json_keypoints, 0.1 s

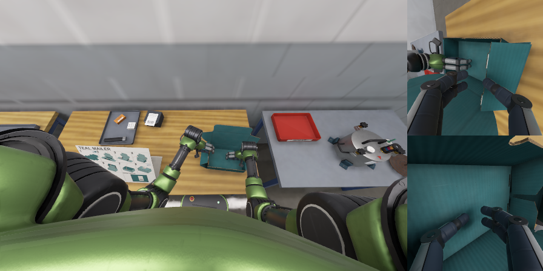R 428 -139 29, 1 58 -81, 0 81 58, 20, tips 0 -19 145, 12 18 147, -12 18 147. L 413 10 153, 0 -64 -77, 0 77 -64, 26, tips 0 22 145, 12 -21 147, -12 -20 147. Base. Camera 92 8 983, 46 6 -89, 12 -99 0
{"right": {"points": [426.6, -209.1, 126.1, 427.6, -155.7, 16.8, 427.6, -122.9, 40.3], "thumb": [0.0, -19.2, 145.4], "index": [11.5, 18.3, 146.5], "middle": [-11.5, 18.2, 146.7]}, "left": {"points": [412.4, 86.6, 245.3, 412.7, 27.2, 138.5, 412.8, -7.9, 167.9], "thumb": [0.0, 22.3, 145.2], "index": [11.5, -20.9, 146.9], "middle": [-11.5, -20.5, 147.2]}, "base": [0.0, 0.0, 0.000]}

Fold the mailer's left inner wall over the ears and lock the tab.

{"right": {"points": [423.6, -206.8, 114.9, 423.4, -163.1, -1.6, 423.7, -109.4, 37.4], "thumb": [0.0, -44.6, 150.0], "index": [11.5, 17.6, 146.5], "middle": [-11.5, 18.5, 146.8]}, "left": {"points": [413.7, 86.4, 244.3, 413.9, 26.9, 137.5, 414.0, -8.5, 167.3], "thumb": [0.0, 22.9, 145.7], "index": [11.5, -20.6, 146.8], "middle": [-11.5, -19.8, 147.1]}, "base": [0.0, -0.1, 0.000]}
